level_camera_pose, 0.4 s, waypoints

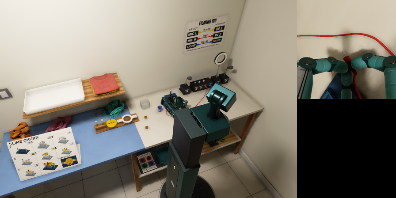R 297 1354 1346, 58 79 19, -75 61 -25, 8, tips 0 -6 134, 16 9 137, -11 6 135. Base. Camera 2196, -2 68 74, 100 2 0
R574838586558579519425561475008t500500500i500500500m500500500 B500500500

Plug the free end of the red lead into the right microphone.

R579802582560578518426562475000i494497496m503498498
